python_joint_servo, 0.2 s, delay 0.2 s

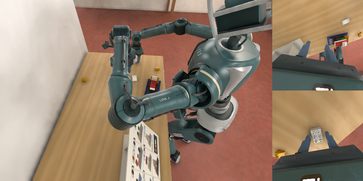R joints 82 7 -104 49 93 -74 -43, 586 -67 24, 1 0 -100, 100 -8 1, 50. L joints 136 68 -114 118 114 -99 48, 356 298 302, 0 -1 -100, -1 -100 1, 50. Torso joints 326. Base. Camera 1 650 815, 38 -48 -79, -77 -64 2
right.servo_j([1.434, 0.119, -1.807, 0.847, 1.631, -1.285, -0.750])
right.gripper.move(0.050)
left.servo_j([2.380, 1.187, -1.984, 2.063, 1.992, -1.730, 0.842])
left.gripper.move(0.050)
torso.move(0.326)
base.move(0.000, 0.000, 0.000)

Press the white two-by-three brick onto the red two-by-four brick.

right.servo_j([1.432, 0.118, -1.807, 0.846, 1.630, -1.283, -0.758])
right.gripper.move(0.010)
